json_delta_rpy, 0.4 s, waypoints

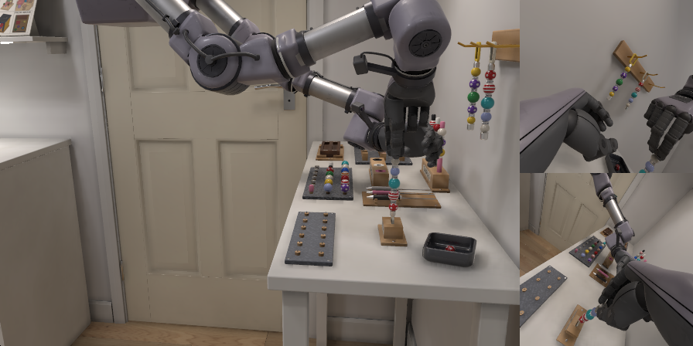R 569 -293 161, 0 0 -100, 0 100 0, 4, tips 15 36 124, 21 55 126, 5 55 126, -11 40 63, -27 38 58. L 619 -186 142, 0 -98 -19, -95 6 -29, 21, tips 15 -29 125, 22 -65 126, 5 -65 125, -12 -65 122, -32 -65 109. Base. Camera 481 -1140 338, -17 95 -25, 99 17 -2

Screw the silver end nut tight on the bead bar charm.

{"right": {"position": {"x": 0.6, "y": 0.9, "z": -0.4}, "rotation": {"roll": -0.3, "pitch": -0.1, "yaw": -36.2}, "grip": 0.00, "thumb": {"thumb_x": 0.7, "thumb_y": 8.5, "thumb_z": -2.7}, "index": {"index_x": 0.0, "index_y": -4.6, "index_z": -1.7}, "middle": {"middle_x": 0.0, "middle_y": -4.6, "middle_z": -2.2}, "ring": {"ring_x": 0.0, "ring_y": 0.5, "ring_z": -4.7}, "little": {"little_x": 0.0, "little_y": 0.0, "little_z": -2.8}}, "left": {"position": {"x": 0.1, "y": 0.0, "z": 0.1}, "grip": 0.21, "thumb": {"thumb_x": 0.0, "thumb_y": -0.8, "thumb_z": -0.5}, "index": {"index_x": -0.1, "index_y": 0.1, "index_z": -0.4}, "middle": {"middle_x": 0.0, "middle_y": 0.0, "middle_z": 0.1}, "ring": {"ring_x": -0.3, "ring_y": 0.0, "ring_z": 0.0}, "little": {"little_x": 0.1, "little_y": -0.3, "little_z": 0.0}}, "base": {"forward": 0.0, "left": -0.1, "turn_left": 0.0}}
